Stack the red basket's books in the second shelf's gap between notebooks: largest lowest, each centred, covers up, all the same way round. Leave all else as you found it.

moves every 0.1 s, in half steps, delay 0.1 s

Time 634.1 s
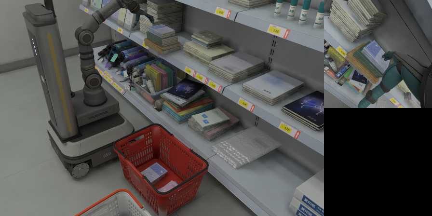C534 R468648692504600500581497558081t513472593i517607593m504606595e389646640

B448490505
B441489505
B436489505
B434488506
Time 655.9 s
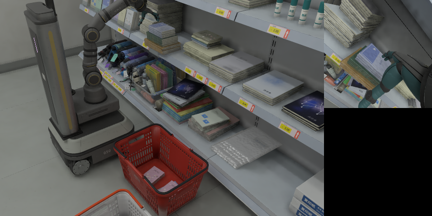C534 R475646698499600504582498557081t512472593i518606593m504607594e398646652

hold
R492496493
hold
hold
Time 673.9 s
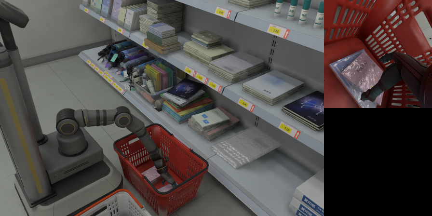C534 R511830533496600494570498428081t513486601i518593601m503597601e452717550

R500528500t500496499i500503499m500500501
R500520500
hold
hold
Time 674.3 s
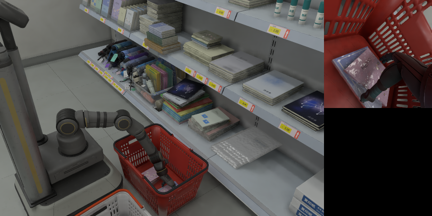C534 R511834533496600494570498429081t513483600i518596600m503597602e451721550

Rt500503502i500497502m500496502
Rt500508504i500491504m500491503
Rt500513505i500487505m500487503
Rt500514503i500488503m500488502
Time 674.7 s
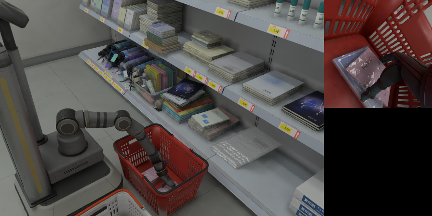C534 R511834533496600494570498429081t512489603i518589604m503589604e451721550

Rt500503501i500503499m500498501
Rt500510503i500498501m500496501
Rt500520504i500491502m500493501
Rt501528504i500483504m500489501
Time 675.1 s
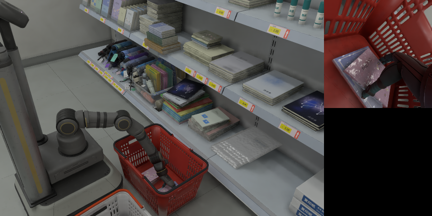C534 R511834534496600494570498429081t512490603i518589604m503588605e451721550

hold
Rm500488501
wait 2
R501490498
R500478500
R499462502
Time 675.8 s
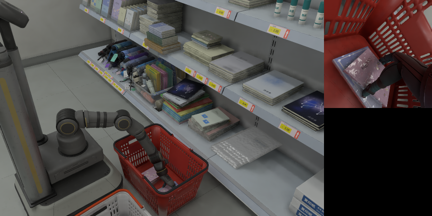C534 R511833533496600494570498429081t513491604i518588604m503588605e451720550

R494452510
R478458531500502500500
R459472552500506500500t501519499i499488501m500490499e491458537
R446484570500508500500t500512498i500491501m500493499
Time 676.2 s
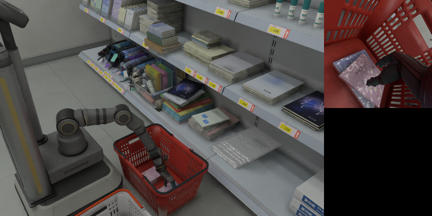C534 R509826537496600494570498428043t514518607i517572608m503575606e451712554

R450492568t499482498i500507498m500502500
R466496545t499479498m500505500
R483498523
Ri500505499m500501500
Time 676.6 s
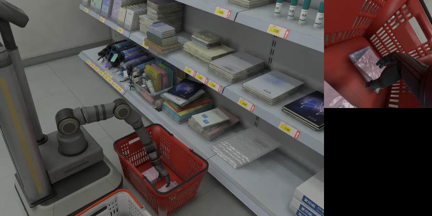C534 R502825545496600494568498426062t513503605i517578606m503577605e449709560

Ri500500499m500501500
Ri500498500
R502498497t500496500i500502500m500505500
R510496485500498500500t500490500i500509500m500510500
R519492474t500486497i500514497m500514498
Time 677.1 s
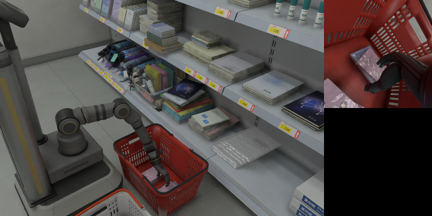C534 R502825546496600494568498426068t513499604i517580606m503580606e449709559

R528488461500496500500t500484494i500515493m500516494
R532486454500494500500t499488495i500511494m500513495
R532484454500494500500t500492496
R528486461
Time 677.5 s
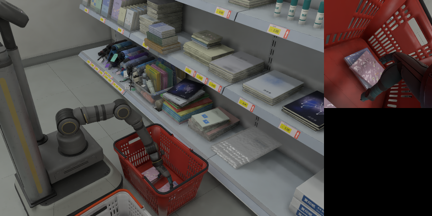C534 R507823539496600494570498428081t512481599i518597599m503598600e450709556

R519490474500496500500m500501499
hold
hold
R501500498
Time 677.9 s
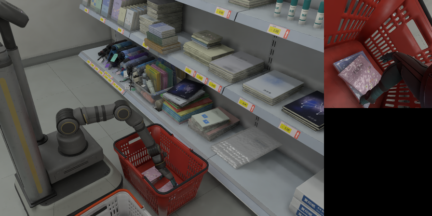C534 R509822536496600494571498429081t513480598i518599599m503599600e451708554

hold
hold
R500516500t500502501i500499500m500499500
R500532500t500506502i500495502m500498500
R500544500500498500500t500502501i500498501m500498501
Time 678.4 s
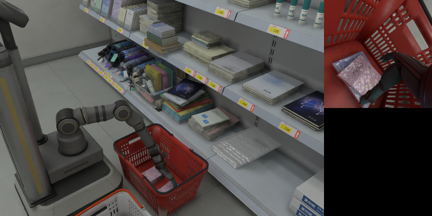C534 R510823536496600494571498429081t513481598i518598599m503599600e451710554

R498544499t500505502i500497502
R501538498t500513504i500492503m500496501
R501532498t501523505i500485504m500492502
R500528500t500497499i500501500m500501500
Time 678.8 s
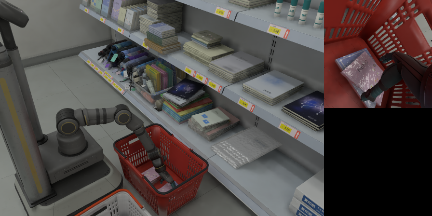C534 R510831535496600494571498430081t513495603i517588603m503594601e451717553

R500524500t500487496i500509497m500503500
R498520499t500483495i500510497m500504500
hold
R500502500t500498499
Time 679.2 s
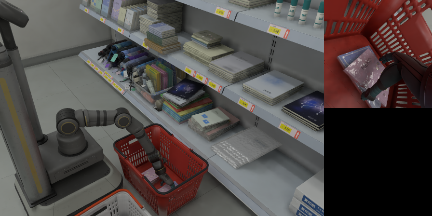C534 R510834535496600494571498430081t513482599i518596601m503597601e450720553

Rt500504502i500496502m500497502
Rt500510505i500491505m500492504
Rt500512505i500487504m500487503
Rt500512503i500488503m500488502
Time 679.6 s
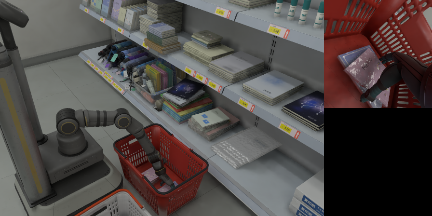C534 R510834535496600494571498430081t512487602i518591603m503592604e450720553

Rt500502501i500503499m500489501
Rt500508503i500500501m500497501
R500500500t500519505i500492503m500494501
Rt501530505i500483504m500491501
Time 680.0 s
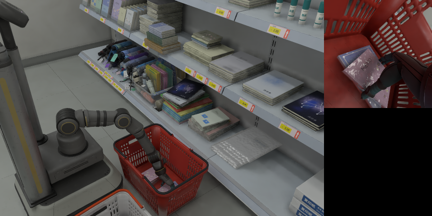C534 R510834535497600494571498430081t512489603i518588604m503587605e450720553

Rt501531504i500483503m500488500
hold
Rt501530504
Ri499485503
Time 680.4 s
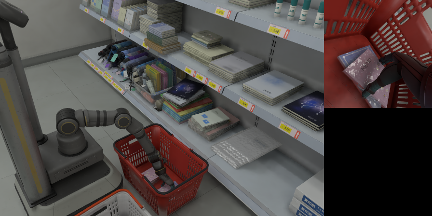C534 R510834535496600494572499430081t512490603i518587605m503586605e451720553

hold
hold
R500490500
R498478499
R500462500
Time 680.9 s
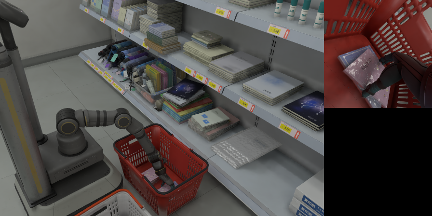C534 R509833535496600494571499430081t513491604i517588605m503587605e451719553

R500454500e503454502
R500462500
R500476500
hold
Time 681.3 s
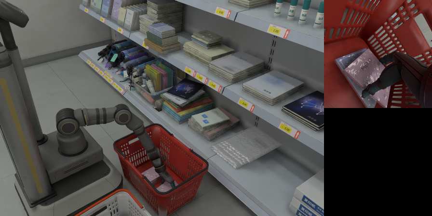C534 R509827535497600494572498430081t513491604i517588605m503587605e451713554

hold
hold
hold
R491492511
R481486526500502500500
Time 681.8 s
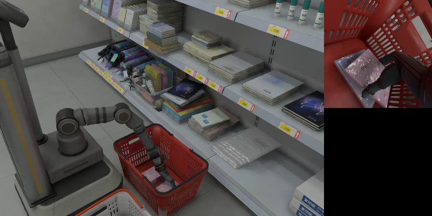C534 R509826536496600494571498430081t513491604i517588605m503587605e451712554

R465486547500504500500
R454490565500508500500
R442496579500508500500
R438498586500510500500
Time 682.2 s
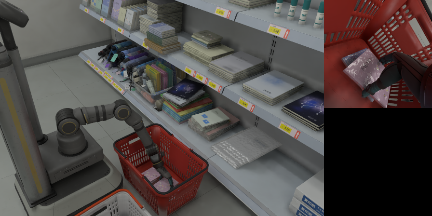C534 R504825543496600494570498428081t513491604i517588605m503587605e448709560

R435498591500510500500e479490544
R434500588500510500500t499528503m501487500
R435500587500510500500
R441502581500508500500
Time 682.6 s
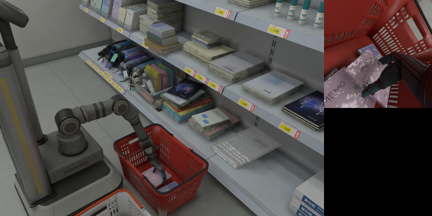C534 R494825557497600494566498425081t512491604i517588605m503587605e445707567

R453514562500506500500
R468524543
R483522523499504502500
hold
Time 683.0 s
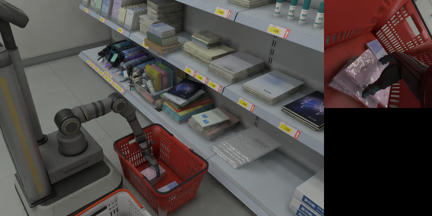C534 R487827566497600494563497422081t512491604i518588605m503587605e442709571

hold
R500502500500500500500
R500500500
hold
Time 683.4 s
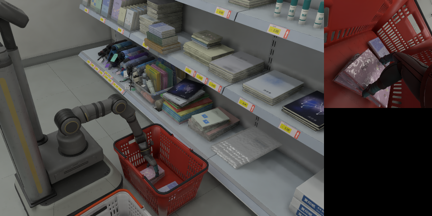C534 R486828567496600494562498422081t512491604i518588605m503587605e442710571

R500500500
R500506500
R500514500501502498500t500521504i500488503m500490501
Rt500507502i500496501m500497500
R500508500t501500500i500501500m500501500
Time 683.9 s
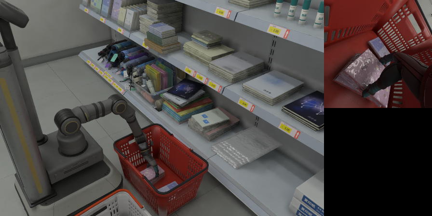C534 R486830567497600494562497422081t512489603i518588605m503587605e442712571

Rt500499500i500501500m500502500
Ri500502500m500502500
Rt500499500i500502500m500502500
Rt500496498i500505497m500505498
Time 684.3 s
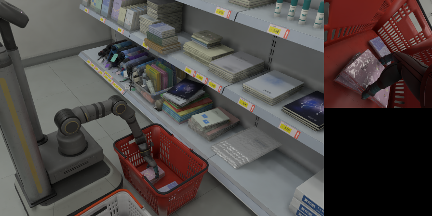C534 R486830567497600494562497421081t512488603i518590604m503589605e442712572

Rt499490494i500509494m500509495
Rt501492496i500507496
Rt501497498
hold
